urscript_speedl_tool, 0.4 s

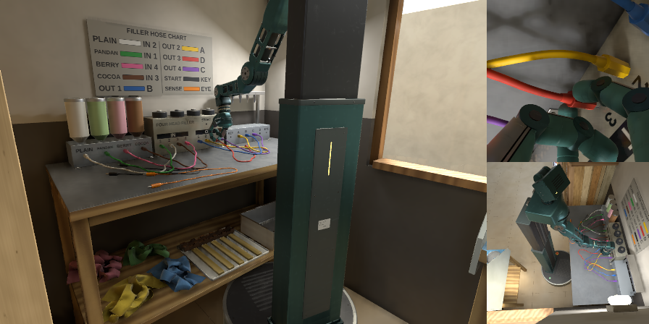R -133 250 1401, -30 91 30, -56 -42 71, 22, tips 0 29 106, 12 7 150, -13 7 150. Base. Camera 298, 0 25 97, 100 -1 0

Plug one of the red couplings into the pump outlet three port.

speedl(in_tool([0.001, 0.005, 0.002, 0.00, -0.12, -0.05]), a=5)
rq_move(243)
set_thumb([0.000, 0.000, 0.000])
set_index([0.000, 0.000, 0.000])
set_middle([0.000, 0.000, 0.000])
set_base([0.000, 0.000, 0.000])
